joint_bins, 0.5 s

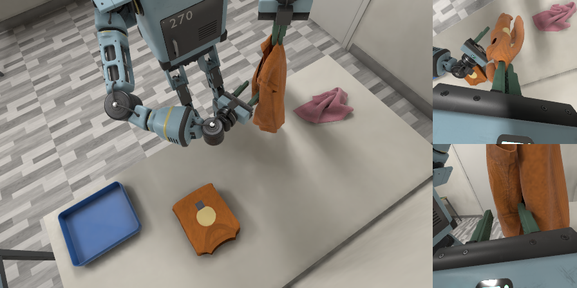R joints 70 28 -69 78 -28 64 -89, 455 14 302, -32 95 -1, 95 32 -2, 47. L joints 129 10 -89 63 113 -107 -160, 491 50 520, 0 0 -100, 60 80 0, 3. Torso joints 506. Base. Camera 867 -329 999, -40 17 -90, 52 85 -7

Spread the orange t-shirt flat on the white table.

128 125 128 127 127 126 128 108 128 128 128 128 128 128 128 0 128 128 128 128
